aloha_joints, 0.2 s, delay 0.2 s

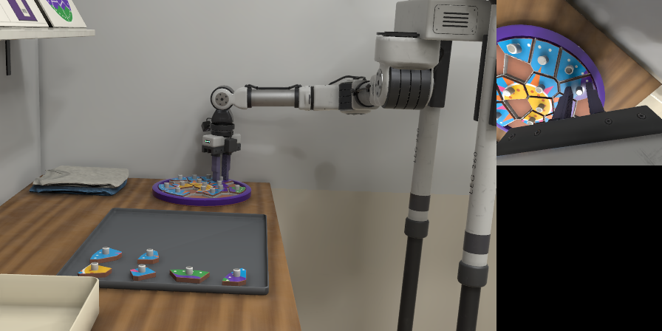R joints 95 80 -92 85 80 -87 38, 591 -452 775, 0 0 -100, -74 -67 0, 26. Torso joints 605. Base. Camera 730 1363 1184, -12 -97 -20, -99 11 4
[1.663, 1.391, -1.600, 1.484, 1.391, -1.525, 0.664, 0.23, 0.605, 0.000, 0.000, 0.000]

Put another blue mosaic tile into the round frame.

[1.665, 1.410, -1.576, 1.514, 1.408, -1.556, 0.678, 0.23, 0.605, 0.000, 0.000, 0.000]
